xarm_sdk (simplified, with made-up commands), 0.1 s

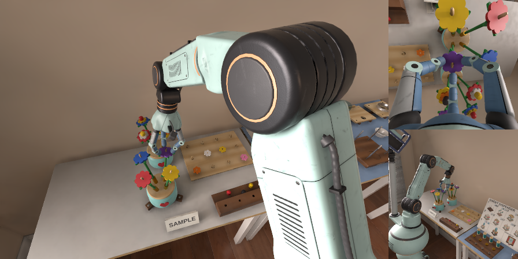R 455 173 1037, -18 18 -97, 49 87 7, 36, tips 0 -26 146, 23 14 146, -22 12 146. Base. Head -16 46. Camera 50 188 1533, 67 -19 -72, -28 -96 0
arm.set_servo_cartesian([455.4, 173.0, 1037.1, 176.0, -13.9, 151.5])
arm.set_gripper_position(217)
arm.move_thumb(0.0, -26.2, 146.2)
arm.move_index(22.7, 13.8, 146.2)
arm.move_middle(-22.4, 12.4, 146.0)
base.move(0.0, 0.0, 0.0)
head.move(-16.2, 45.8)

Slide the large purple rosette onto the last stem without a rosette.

arm.set_servo_cartesian([455.8, 172.4, 1038.0, 176.0, -13.9, 151.5])
arm.set_gripper_position(254)
arm.move_thumb(0.0, -31.2, 146.2)
arm.move_index(26.7, 15.3, 146.2)
arm.move_middle(-26.5, 15.4, 146.0)
base.move(0.1, 0.0, 0.0)
head.move(-16.1, 45.7)
